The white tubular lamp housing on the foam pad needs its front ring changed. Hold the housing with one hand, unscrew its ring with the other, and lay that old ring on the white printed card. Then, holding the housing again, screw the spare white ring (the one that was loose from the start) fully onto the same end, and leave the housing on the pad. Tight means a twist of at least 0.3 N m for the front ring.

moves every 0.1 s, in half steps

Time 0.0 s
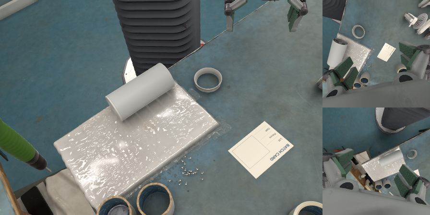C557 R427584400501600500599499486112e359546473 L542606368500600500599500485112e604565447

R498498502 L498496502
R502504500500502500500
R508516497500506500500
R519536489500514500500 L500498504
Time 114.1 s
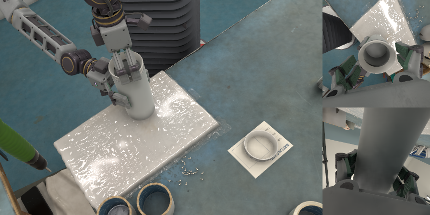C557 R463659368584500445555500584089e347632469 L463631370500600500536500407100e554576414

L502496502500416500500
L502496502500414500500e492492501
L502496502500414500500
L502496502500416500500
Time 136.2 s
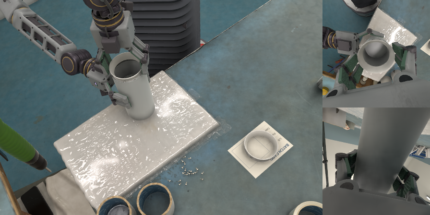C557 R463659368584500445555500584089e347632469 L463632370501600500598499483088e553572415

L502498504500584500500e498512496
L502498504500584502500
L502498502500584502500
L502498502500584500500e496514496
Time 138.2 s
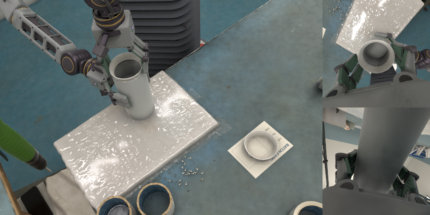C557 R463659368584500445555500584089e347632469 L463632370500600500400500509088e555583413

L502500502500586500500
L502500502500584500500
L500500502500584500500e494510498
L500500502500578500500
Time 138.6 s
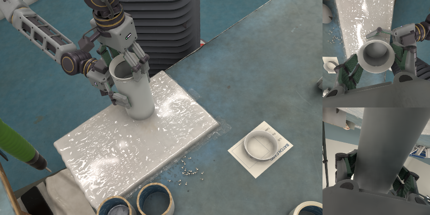C557 R463659368584500445555500584089e347632469 L463632370500600500423500564088e554584413

L502500502500548500500
hold
hold
L500498504500500500511
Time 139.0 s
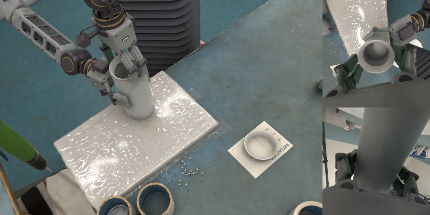C557 R463659368584500445555500584089e347632469 L463632370500600500433500574088e554585412

hold
hold
L502498502
hold
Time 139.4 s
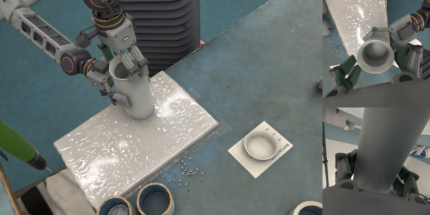C557 R463659368584500445555500584089e347632469 L463632370500600500433500574099e554585412

L502496502500478500500e496488502
L502496502500446500500
L502496502500422500500e494486502
L502498502500416500500
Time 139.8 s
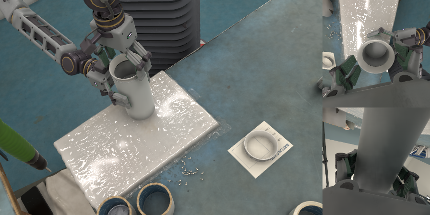C557 R463659368584500445555500584089e347632469 L463632370500600500409500542099e554582413

L502496500500416500500
L502496502500416500500e498492502
L502496502498416500500
L502496502498416500500
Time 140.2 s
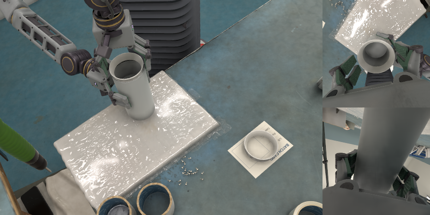C557 R463659368584500445555500584089e347632469 L463632370500600500400500490099e555580413

L502498502500416500500e496492502
L502496502500414500500
L502494502500414500500
L502498502500416500500e492494499
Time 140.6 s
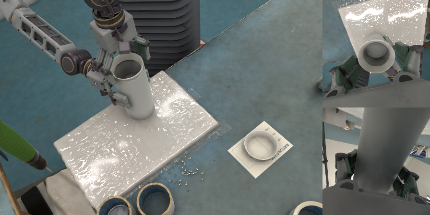C557 R463659368584500445555500584089e347632469 L463632370500600499430499429099e554579414

L502498502500416500500
L502496502500416500500
L502498502500416500500e492492501
L502498502500416500500
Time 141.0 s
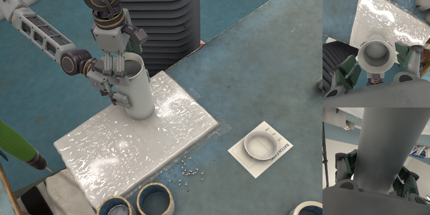C557 R463659368584500445555500584089e347632469 L463632370500600499483499401099e554576414

L502496502500416500500
L502496502500416500500e492490501
L502496502500416500500
L502496502500416500500
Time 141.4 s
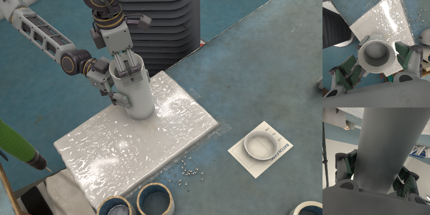C557 R463659368584500445555500584089e347632469 L463632370500600500543500409099e553574415

L502498502500414500500e492492501
L502498502500414500500
L502496502500414500500
L504496502500414500500e492486503
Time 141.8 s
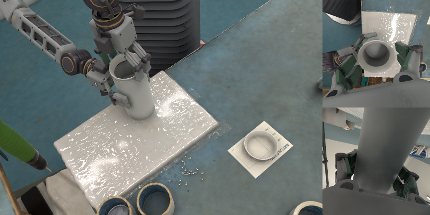C557 R463659368584500445555500584089e347632469 L463632370500600500587500451099e553572416

L502496502500414500500
L502496504500412500500
L502498504500412500500
L502496502500412500500e490488503
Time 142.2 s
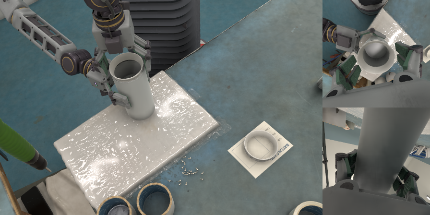C557 R463659368584500445555500584089e347632469 L463632370500600500599500513099e553569417

L502496502500412500500
L502496502500412500500e490484505
L502498502500412500500
L502496502500410500500
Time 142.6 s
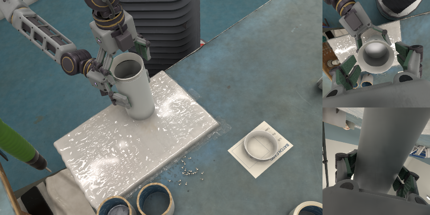C557 R463659368584500445555500584089e347632469 L463632370500600501572500569099e551565418

L502498502500410500500e490488503
L502496502500412500500
L502496502500412500500e485478507
L502496502500412500500e483474511
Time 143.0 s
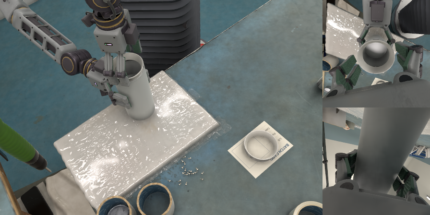C557 R463659368584500445555500584089e347632469 L463632370500600501516499599099e550561419

L502494502500416500500
L502496502500444500500
hold
L502498502498496500500
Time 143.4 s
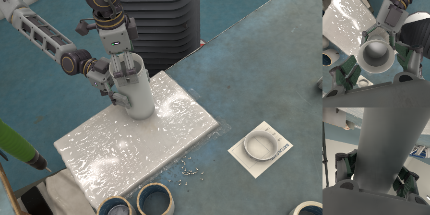C557 R463659368584500445555500584089e347632469 L463632370500600501483499599099e549558421

L502498502498500500481
L502496502
hold
hold
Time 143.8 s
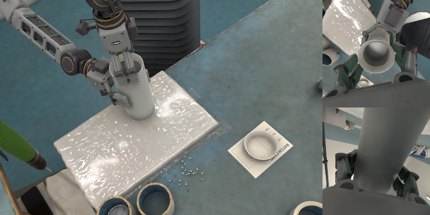C557 R463659368584500445555500584089e347632469 L463632370500600500483500599089e549558421

L502498502500504500500
L502498502500532500500e496508496
L502498504500566500500
L502498504502586500500e514556475
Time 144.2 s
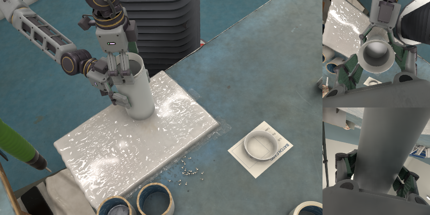C557 R463659368584500445555500584089e347632469 L463632370500600500514500599089e549559421

L502498504502588500500e516580465
L502500502502588502500
L502498502502588502500
L502498504502588500500
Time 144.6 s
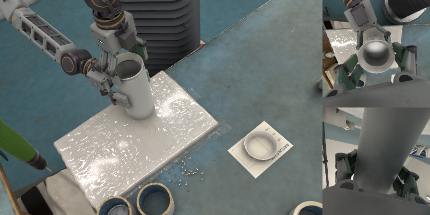C557 R463659368584500445555500584089e347632469 L463632370500600500564500577089e553570416

L502498504500586500500e495520492
L502498504500586500500
L502498504500586500500e494512496
L502498502500584500500
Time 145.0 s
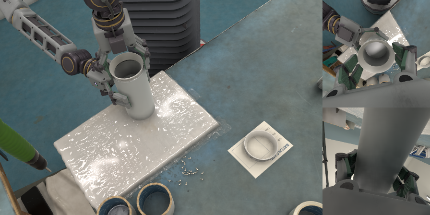C557 R463659368584500445555501584089e347633469 L463632370500600500598500518089e553573415

L502498502500584500500
L502498502500584500500e494514494
L502498504500584500500
L502498504500586500500
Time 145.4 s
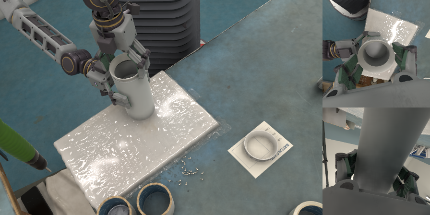C557 R463659368584500445555501584089e347632469 L463632370500600500591500458089e554575414

L502498504500586500500e494514496
L502498502500584500500
L502498502500584500500
L502498504500584500500e494510496
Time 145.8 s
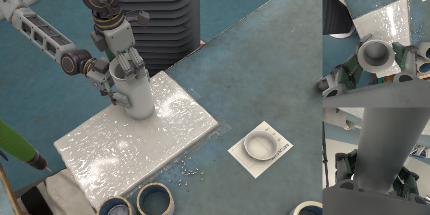C557 R463659368584500445555500584089e347633469 L463632370501600500550500414089e554578414

L502498504500584500500
L502498504500586500500
L502498502500586500500e498512498
L502498502500584500500
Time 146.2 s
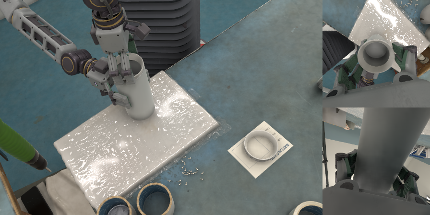C557 R463659368584500445555500584089e347632469 L463632370501600499491499400089e554580413

L502498502500584500500
L502498502500586502500e500510498
L502498502502586502500
L502498504500584500500
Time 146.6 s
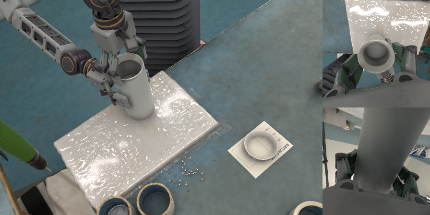C557 R463659368584500445555500584089e347632469 L463632370500600500436500423089e554581413

L502498504500584500500e496510498
L502498502500584500500
L502498502500584500500
L502498502500586500500e496508498
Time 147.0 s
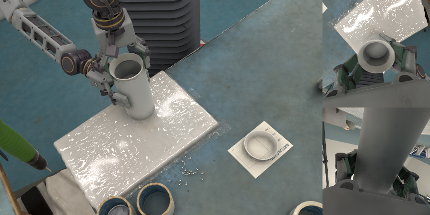C557 R463659368584500445555500584089e347633469 L463632370500600499406500466089e554583413

L502498502500586502500
L502498502500584502500
L502498504500584500500e496510498
L502498504500584500500
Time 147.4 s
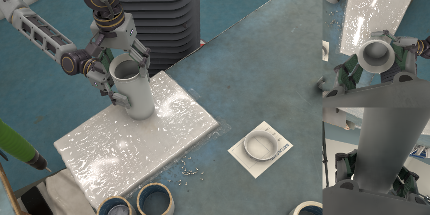C557 R463659368584500445555500584089e347632469 L463632370500600499406500534089e554585412

L500498502502586500500
L502498502502582502500e494508498
L500498502500558502500
hold
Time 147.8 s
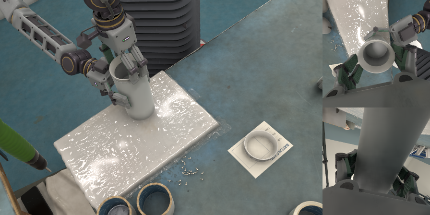C557 R463659368584500445555500584089e347632469 L463632370500600500433500574089e554586412

L500498504
hold
L502498504502500502510
hold
hold
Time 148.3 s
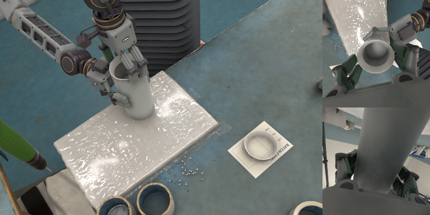C557 R463659368584500445555500584089e347632469 L463632370499600500433499574098e555586412

L502498500500500500500
L502498500500498500500
L502496502500472500500e496486502
L502496502500440500500
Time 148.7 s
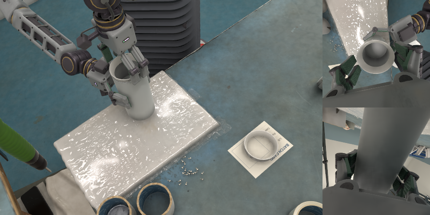C557 R463659368584500445555500584089e347632469 L463633370499600500428499569099e554585412

L502496502500420500500
L502498502500416500500e498492502
L502496502498416500500
L502494502498416498500
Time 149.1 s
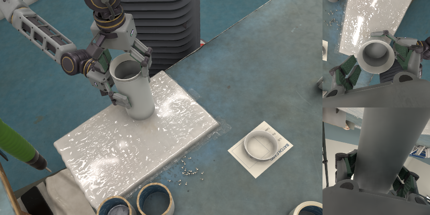C557 R463659368584500445555500584089e347632469 L463632370499600500402499518099e555582413

L502496502500416498500e494492502
L502496502500416500500
L502496502500416500500
L502498502500416500500
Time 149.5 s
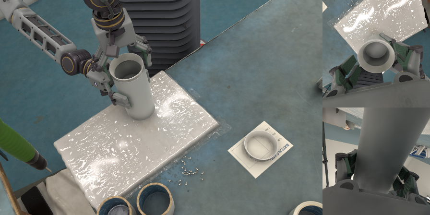C557 R463659368584500445555500584089e347632469 L463632370500600499409500458099e554581413

L502498502500416500500e496492502
L502498502500416500500
L502496502500414500500
L502498504500414500500e496492502
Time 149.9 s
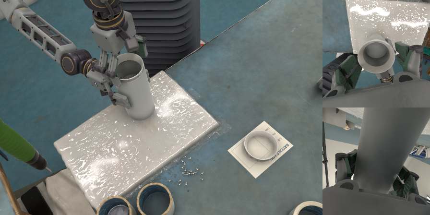C557 R463659368584500445555500584089e347632469 L463632370500600500450500413099e554579414

L502498502500416500500
L502496502500416500500
L502496502500416500500e494492502
L502496502500416500500
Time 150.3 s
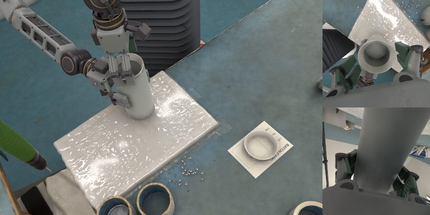C557 R463659368584500445555500584089e347632469 L463633370500600500509500400099e554577414

L502496502500416500500
L502496502500416498500e492492501
L502496502500416498500
L502496502500416500500
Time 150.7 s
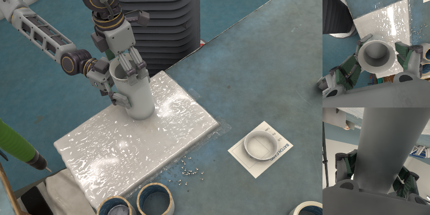C557 R463659368584500445555500584089e347632469 L463632370501600500564500423099e553575415

L502498502500414500500e494492502
L502498502500412500500
L502496502498412500500e492486503
L502496502498412500500
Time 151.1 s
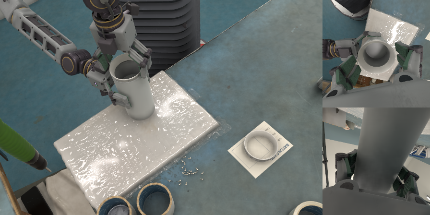C557 R463659368584500445555500584089e347632469 L463633370500600501595500468099e553572415

L502496502500412500500
L502496502500412500500e492488503
L502498502500412500500
L502496504500412500500
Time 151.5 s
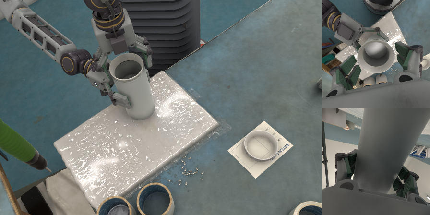C557 R463659368584500445555500584089e347632469 L463632370500600500592500539099e552569417

L502498502500412500500e492488503
L502496502500412500500
L502496502500412500500
L502496502500412500500e489480507
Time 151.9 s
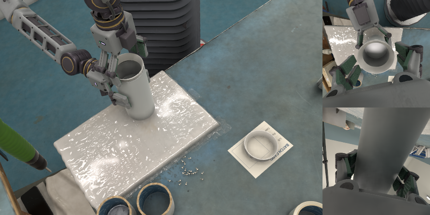C557 R463659368584500445555500584089e347632469 L463633370500600501551499586099e552566418

L502496502500412500500e481462515
L502496502500412500500e477452520
L502496502500420500500
L502496502498450500500
